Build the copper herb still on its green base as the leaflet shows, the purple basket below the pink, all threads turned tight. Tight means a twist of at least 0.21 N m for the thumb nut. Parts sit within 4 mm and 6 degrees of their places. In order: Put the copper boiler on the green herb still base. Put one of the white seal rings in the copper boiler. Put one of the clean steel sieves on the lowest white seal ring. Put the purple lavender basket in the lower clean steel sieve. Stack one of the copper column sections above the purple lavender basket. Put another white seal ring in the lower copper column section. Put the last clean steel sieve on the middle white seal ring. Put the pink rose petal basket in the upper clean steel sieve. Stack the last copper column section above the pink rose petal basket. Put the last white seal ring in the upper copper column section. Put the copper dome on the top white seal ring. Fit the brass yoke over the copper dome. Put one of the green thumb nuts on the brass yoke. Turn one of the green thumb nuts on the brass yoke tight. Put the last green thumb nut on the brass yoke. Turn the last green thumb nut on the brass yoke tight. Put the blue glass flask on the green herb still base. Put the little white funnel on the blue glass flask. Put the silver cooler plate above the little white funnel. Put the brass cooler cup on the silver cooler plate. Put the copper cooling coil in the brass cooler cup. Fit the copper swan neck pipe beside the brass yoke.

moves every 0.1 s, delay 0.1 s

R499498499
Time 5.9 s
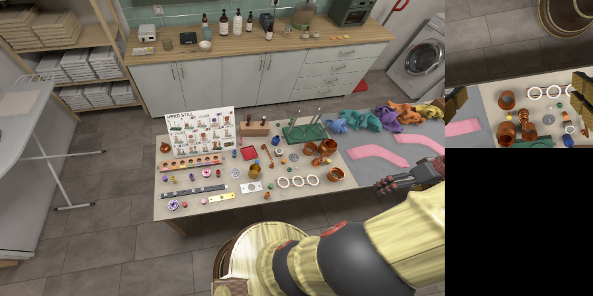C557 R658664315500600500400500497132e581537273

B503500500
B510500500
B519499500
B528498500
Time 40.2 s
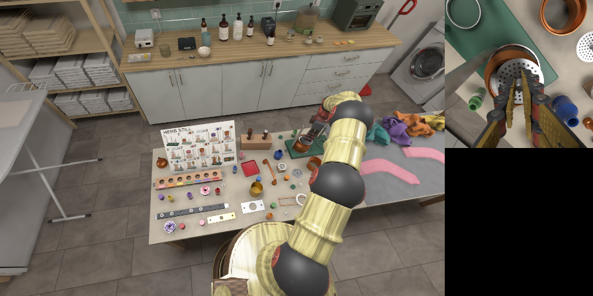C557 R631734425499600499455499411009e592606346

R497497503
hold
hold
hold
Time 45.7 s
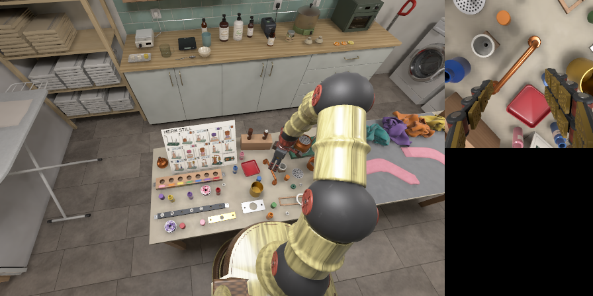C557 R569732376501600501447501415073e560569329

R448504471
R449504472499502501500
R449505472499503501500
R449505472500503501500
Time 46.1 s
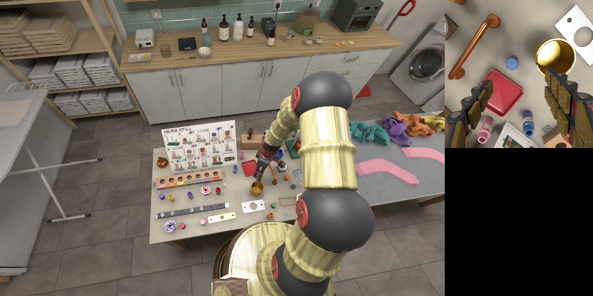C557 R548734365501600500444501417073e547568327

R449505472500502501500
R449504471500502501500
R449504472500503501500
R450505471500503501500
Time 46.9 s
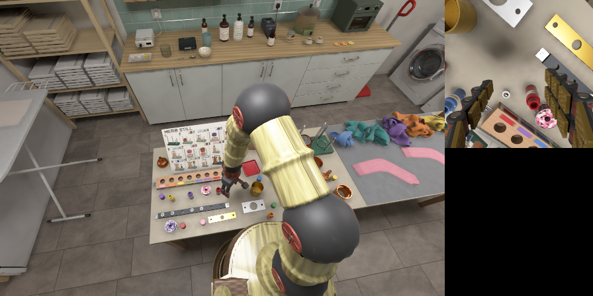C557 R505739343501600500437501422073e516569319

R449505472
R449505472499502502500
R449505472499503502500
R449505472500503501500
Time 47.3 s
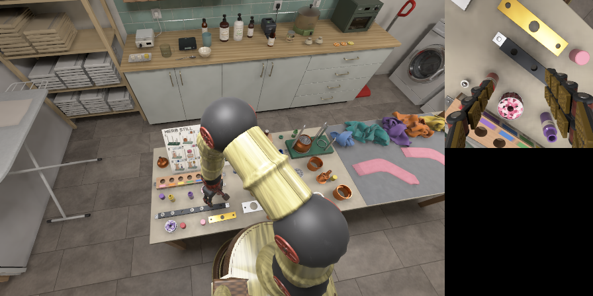C557 R484742331501600500435501424073e500571311

R448504473500502501500
R448504472500502501500
R448504472499503501500
R449505472499503501500
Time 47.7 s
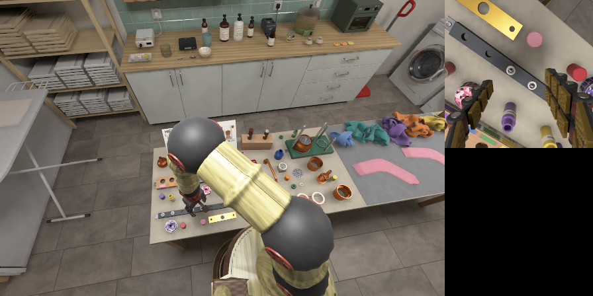C557 R463744320501600501432501427073e486575302

R448505473
R448504472500502502500
R449505473500503501500
R456510476499503501500
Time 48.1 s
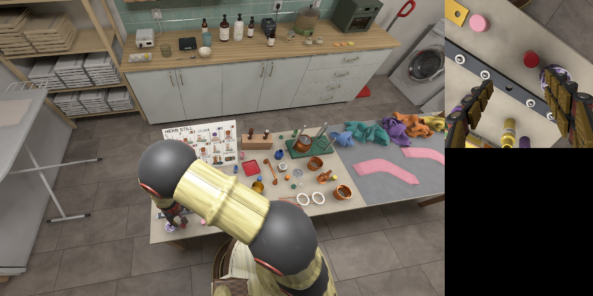C557 R442747309501600501429501429073e474579292

R464516480499502501500
R477520487
R489519494
R497511498
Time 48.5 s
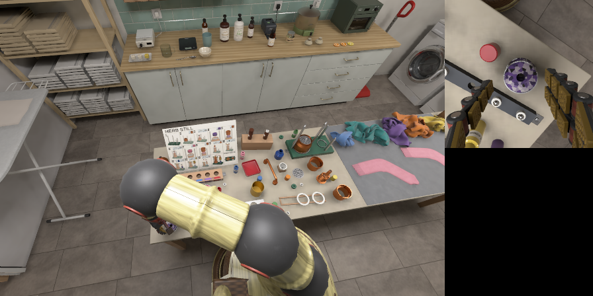C557 R432755304501600500428501431073e467588289

hold
hold
R501498500
hold
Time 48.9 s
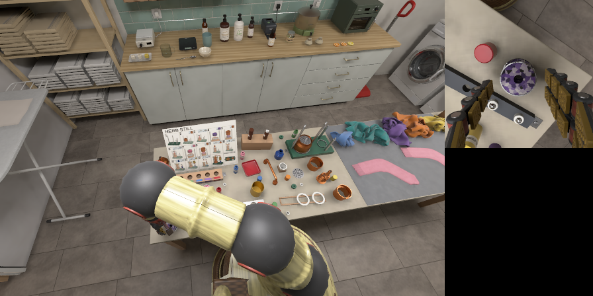C557 R431756304500600500428500431073e466589289

hold
R501499500
R502499500
hold
hold
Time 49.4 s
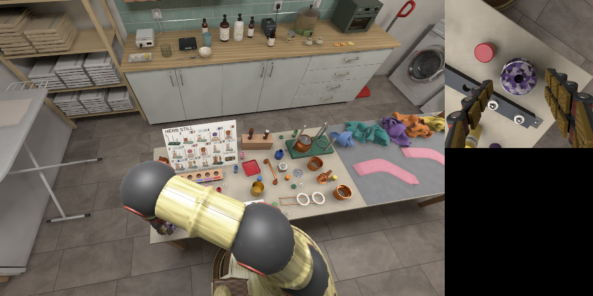C557 R432756304500600500428500431073e466589289

hold
R501506499
R500513499
R501516499
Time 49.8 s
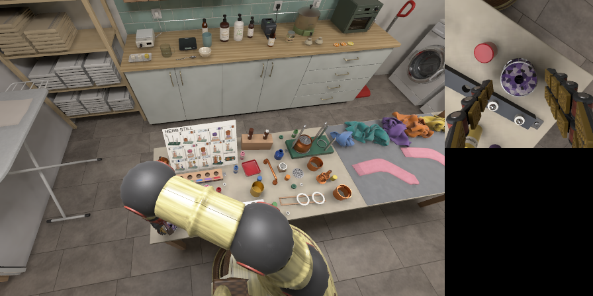C557 R431759304500600500428500431073e465592289

R500514499
R501511499
R501507499
R502503499
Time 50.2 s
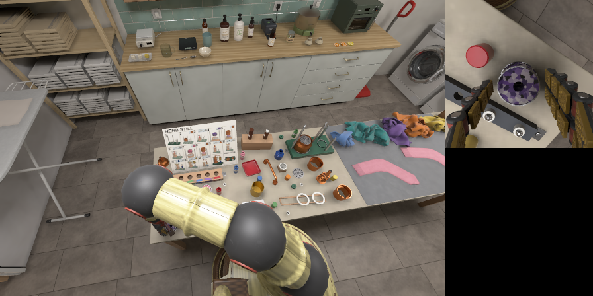C557 R432764304501600500428500431073e463596290

hold
hold
R500498500500500501470
hold
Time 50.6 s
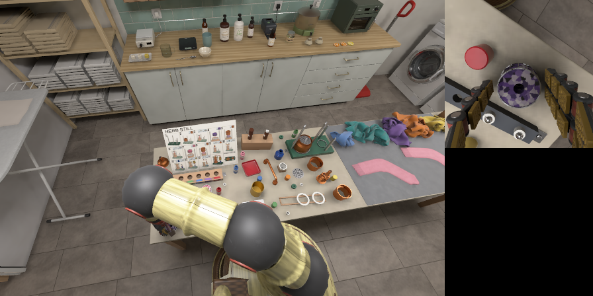C557 R431765304500600500428500430073e463597290

R501498499
hold
hold
hold
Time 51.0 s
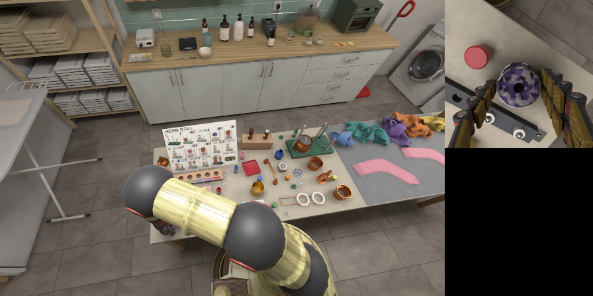C557 R431765304500600500428500431055e463597290

hold
hold
hold
hold
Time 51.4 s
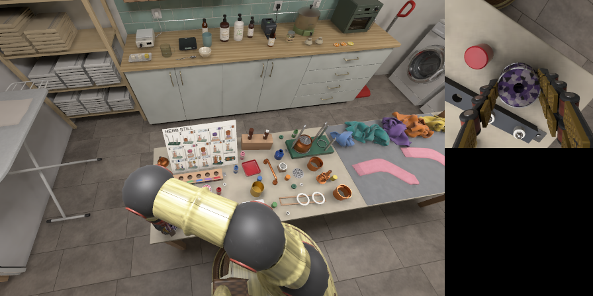C557 R431765304500600500428500431053e463597290

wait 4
R501498499
hold
hold
R502488499
R503477500
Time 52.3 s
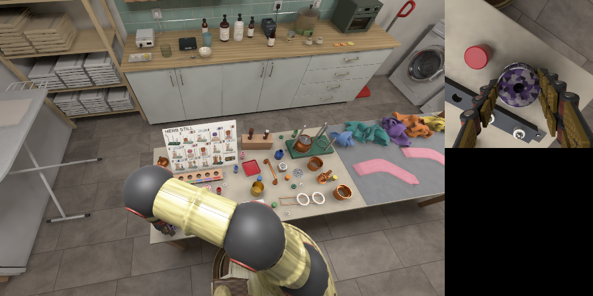C557 R432765304500600500428500431053e464595290

R510465504
R521460509500500499500
R529461515500499499500
R536468518500498499500
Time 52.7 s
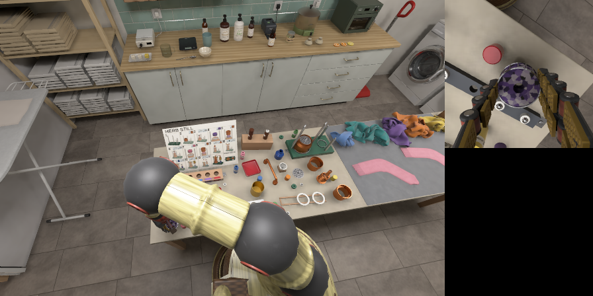C557 R437751307499600500428500430053e473582291

R543480521500498499500
R548489524500498499500
R550495526500498499500
R551495526500498499500
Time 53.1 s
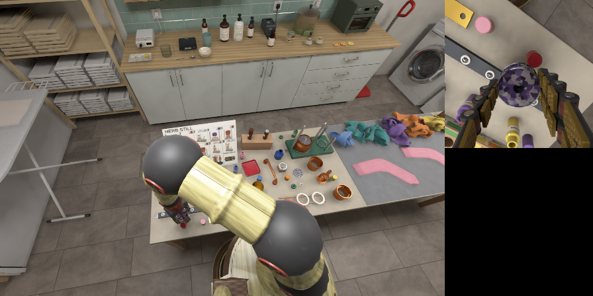C557 R454744316500600500430499428053e484575299

R552495525501497499500
R552495525501497500500
R552495525
R551495526500498499500
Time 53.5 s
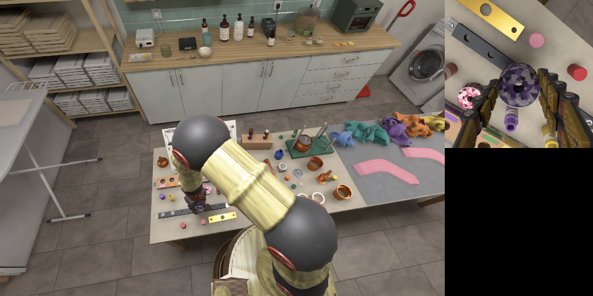C557 R475742326499600500433499426053e497572309

R551495526500497499500
R551495526501497499500
R551495527501498499500
R552496526501498499500
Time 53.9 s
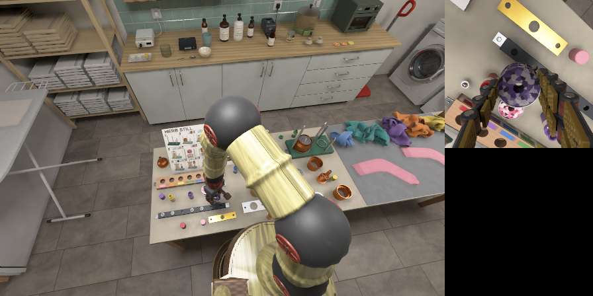C557 R496740337499600500436499423053e511570317

R552496526500498499500
R552495526500498499500
R551495527501498499500
R551495526501497499500
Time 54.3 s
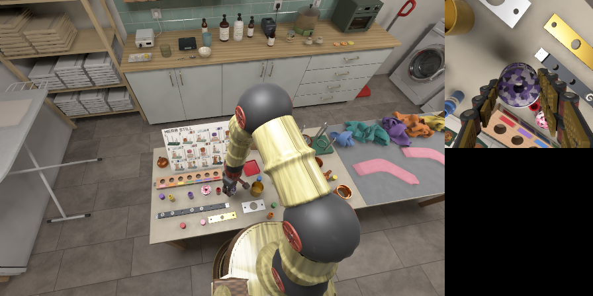C557 R516739348499600499438499422053e527569323

R552495526
R552495527500498499500
R552496527500498499500
R551496527501497499500
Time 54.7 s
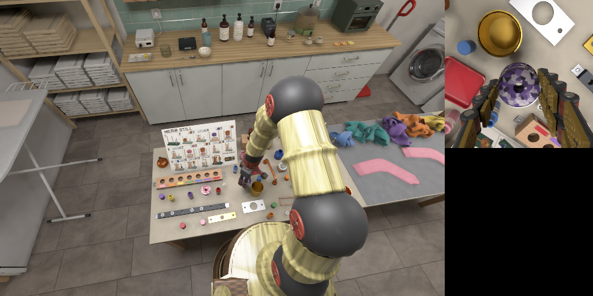C557 R537737359499600499441499419053e542569327

R551495527501497499500
R552495526
R552495526500498499500
R552495527500498499500
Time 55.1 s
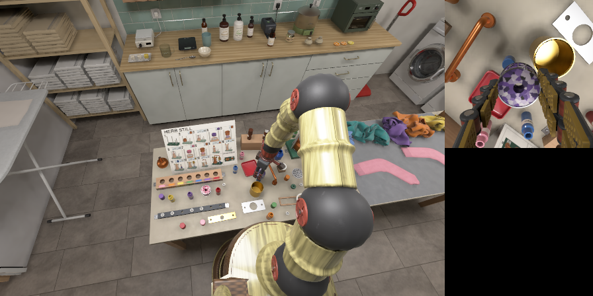C557 R558736370499600500443499418053e556571330

R551495527501497499500
R551495527501497499500
R551495527
R551496527500498499500
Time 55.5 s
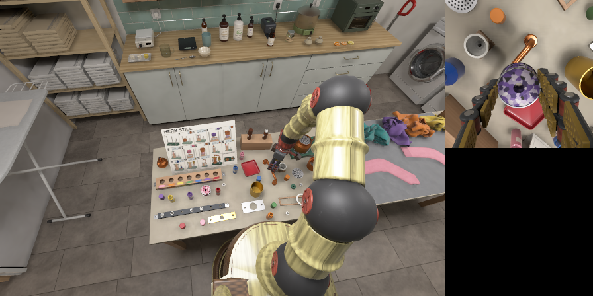C557 R578734381499600500447499415053e568574332

R551496527500498499500
R550495527501498499500
R550495527501498499500
R549495527501497499500
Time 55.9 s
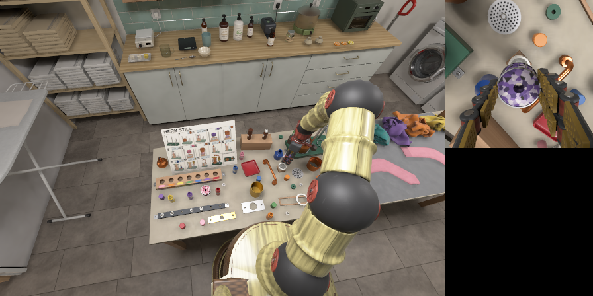C557 R599733392499600500449499414053e579580334

R548495528
R547494531501498499500
R544494534500497499500
R540494537
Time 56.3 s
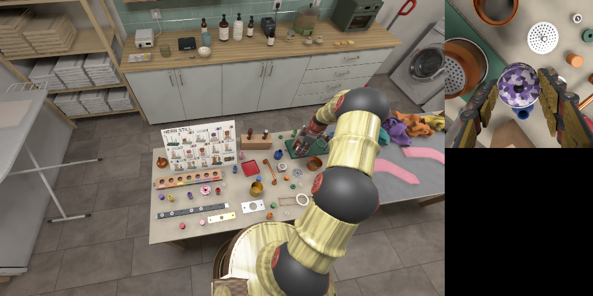C557 R619731404499600500452499412053e588589338

R531495541501498499500
R521495543
R509496535501499499500
R500496524
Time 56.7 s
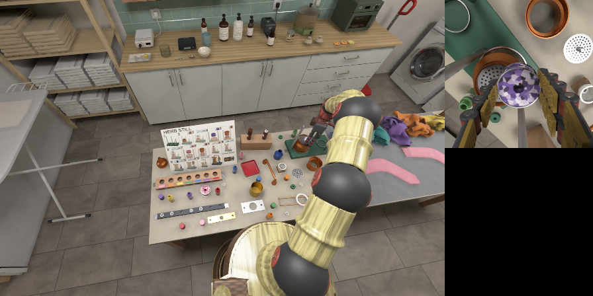C557 R631730421499600499455499411053e592603344

R497497511
R498496503
hold
R499498498
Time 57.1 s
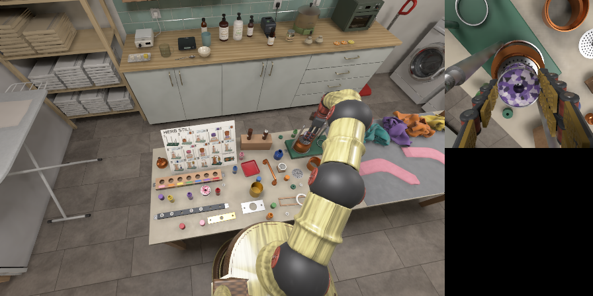C557 R632730426500600500455500411053e592604345

hold
R497502500
R497504500
R497508500
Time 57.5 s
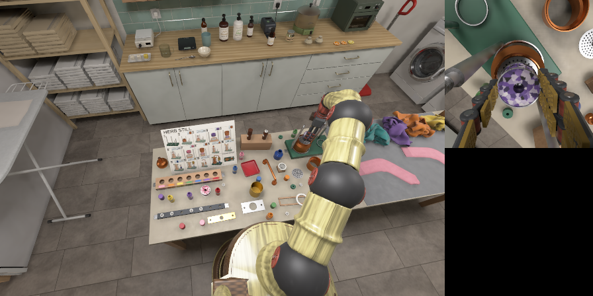C557 R631731426500600500455500411053e591605346

R498509499501500500500
R499511498
R499510498
R499509498
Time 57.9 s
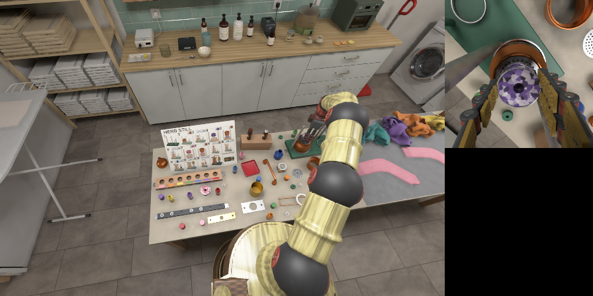C557 R631735426500600500455500411053e592609347

R499506499
R499502499
hold
hold
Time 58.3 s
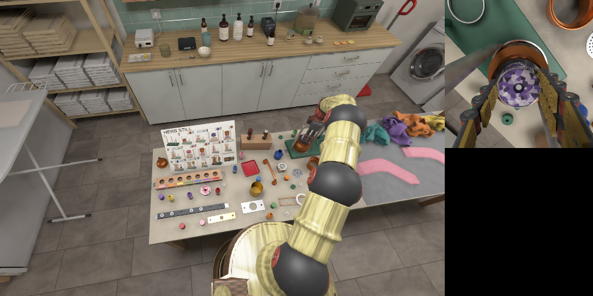C557 R631738427500600500455501411053e592610347

R499500498500500500515
hold
hold
hold
hold
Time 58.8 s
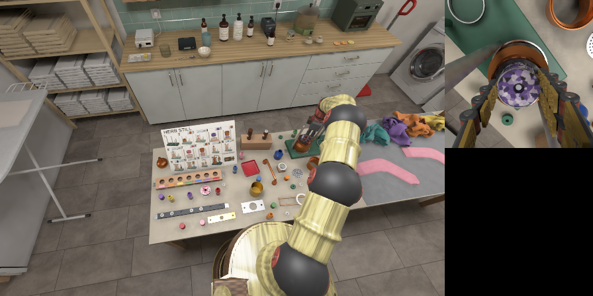C557 R631738426500600500455500411058e592610347

hold
hold
hold
hold
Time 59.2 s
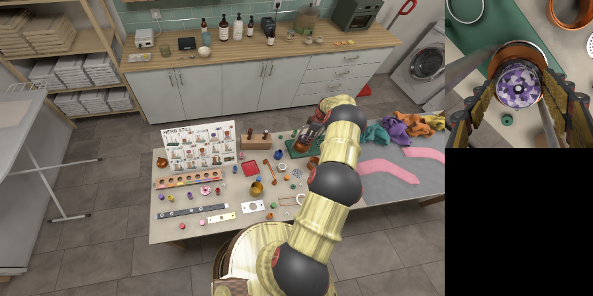C557 R631738426500600500455500411068e592610347

hold
hold
R498498499
R497497499
R497497498
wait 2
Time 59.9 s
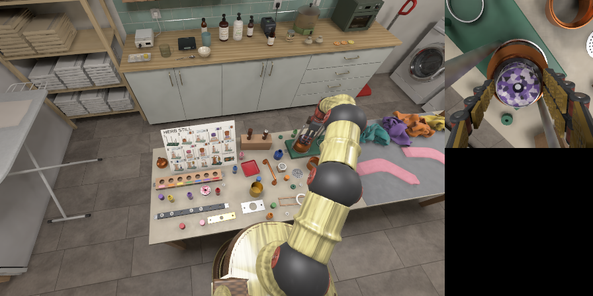C557 R630738426500600500455500411068e592610347

hold
R499489499
R499478498
R500467493
R501465484
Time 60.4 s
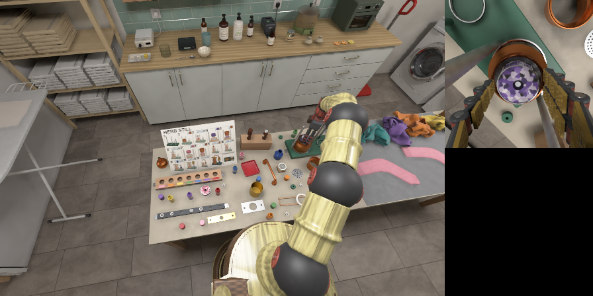C557 R630733425500600501455501411068e591604345

R503472472
R505486461
R510500453499499501500
R515507450499499500529
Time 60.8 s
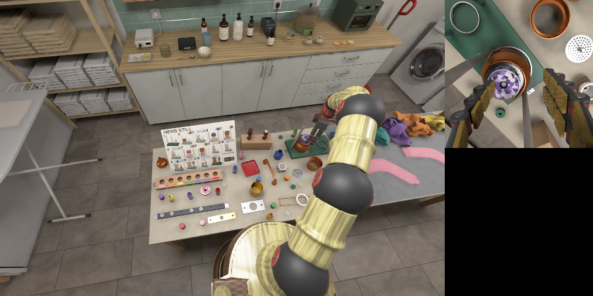C557 R633725414500600501455501411068e593591338

R519510449499499500500
R521510449499498500500
R524509451
R525510451500499500500
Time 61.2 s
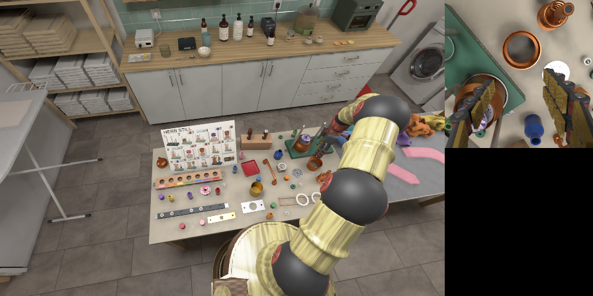C557 R641729393500600500457500410070e599587329

R527510453500499500500
R528511453499498500500
R529512455
R529515455499498500500
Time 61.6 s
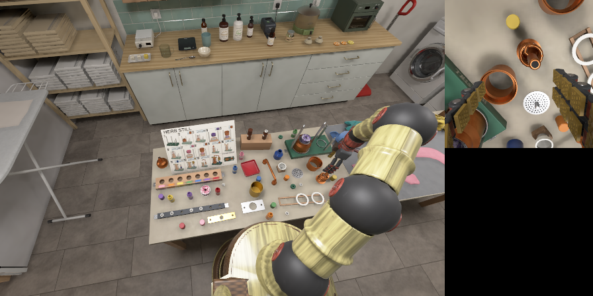C557 R653734374499600500459500409097e608587321

R529516456
R528517456500499499500
R527516458500499499500
R524516461
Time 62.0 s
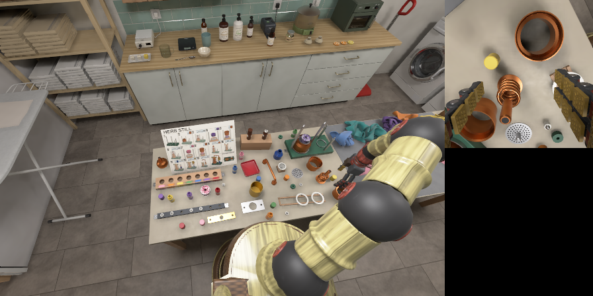C557 R665742356499600500461500408097e617591313

R518515472500499499500
R510513483
R504507493
hold
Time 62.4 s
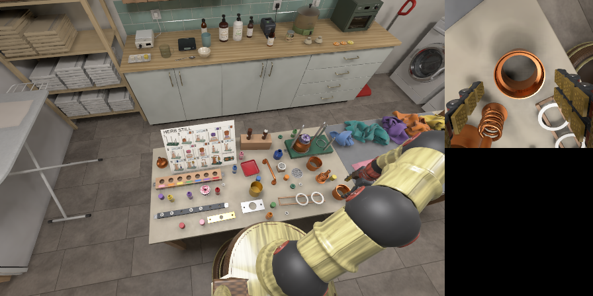C557 R671749347499600501462500407097e621595310

hold
hold
R499505499
R499512500
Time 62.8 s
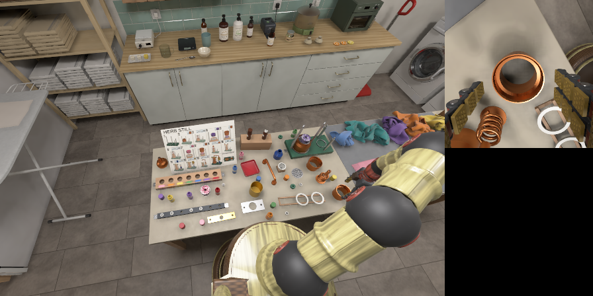C557 R672749346500600500462500407097e622595310

R499516500499500500500
R500514500
R499512499
R498508498
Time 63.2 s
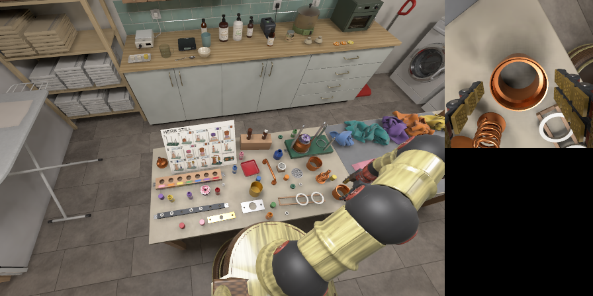C557 R672756347500600499462499407097e623601312

R498503498
hold
hold
R499498499500500500471
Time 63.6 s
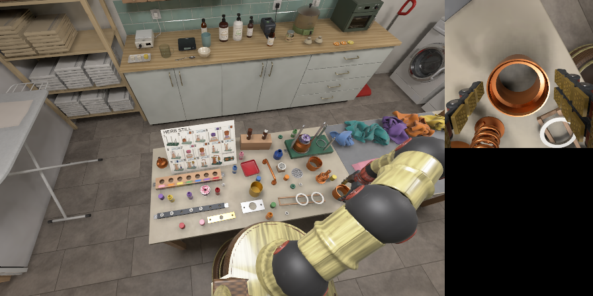C557 R671758347500600499462499407097e624602312

hold
hold
hold
hold
hold
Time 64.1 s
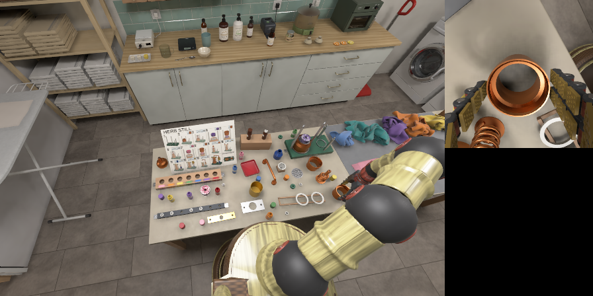C557 R671758347500600499462499407079e624602312

hold
hold
hold
hold
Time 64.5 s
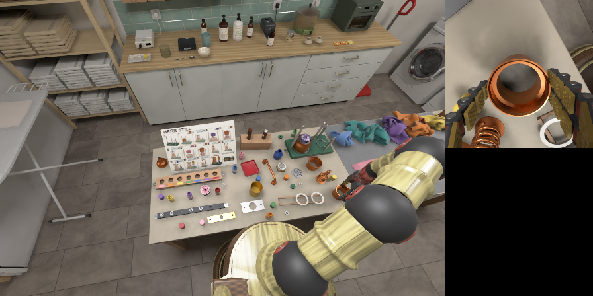C557 R671758347500600499462499407079e624602312

hold
hold
R499489500
R499478503501500500500
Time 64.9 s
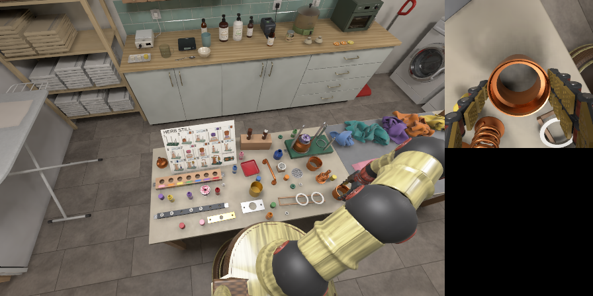C557 R671757346500600499462499407079e623601312

R500465512
R498459521
R497459531
R494465538
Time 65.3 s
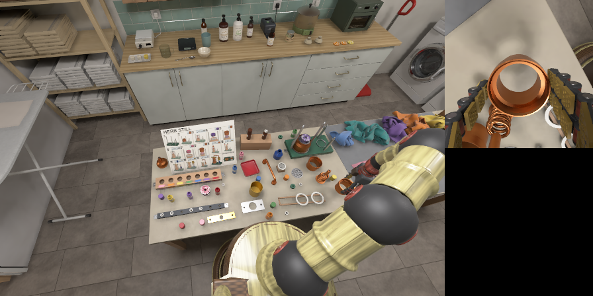C557 R671742355500600500462500407079e619592313

R491475544
R488481549
R483485549
R478484548
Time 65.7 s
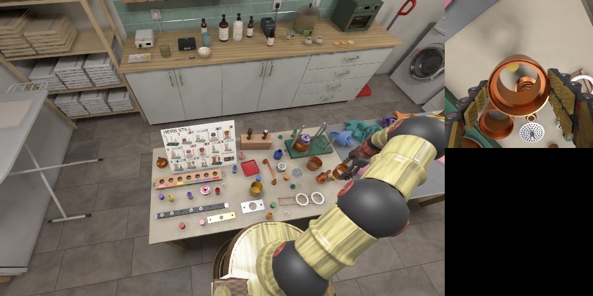C557 R666734374500600499462499408079e613592321

R471484543
R465484538501499500500
R459484533
R455484529
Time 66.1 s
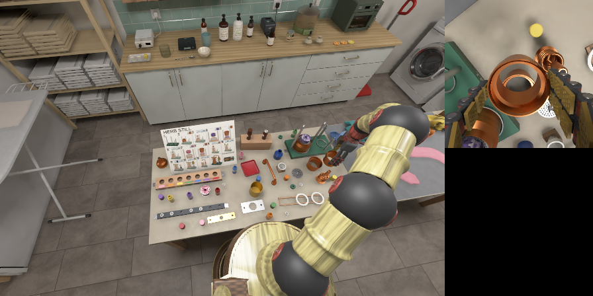C557 R653729391500600500463500407079e604590328

R455485529500500500500
R460484533
R466486539
R472489544
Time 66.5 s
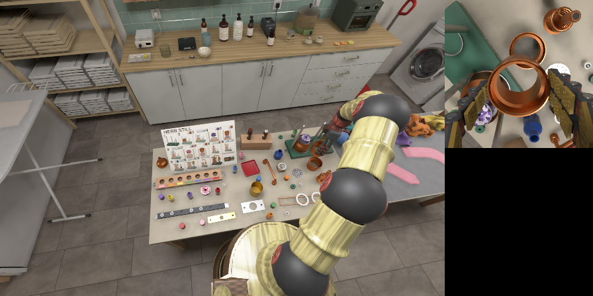C557 R637723405501600500463500407079e594588335

R480492546
R487495545
R493496535
R495496523
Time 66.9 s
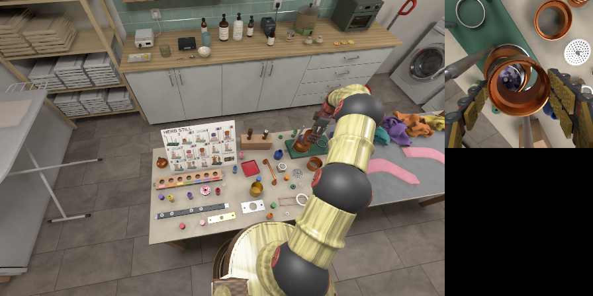C557 R631722423500600499463499407079e591597343

R497496510
hold
hold
hold
